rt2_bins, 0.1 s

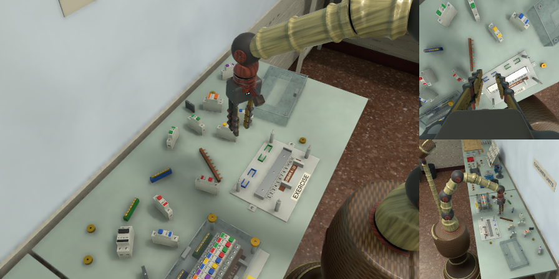R 558 -115 206, 0 -1 -100, -67 -75 1, 34. Base. Camera 390 632 975, 23 -63 -74, -94 -34 0

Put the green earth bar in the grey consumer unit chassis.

0 143 146 124 129 128 116 193 128 128 128
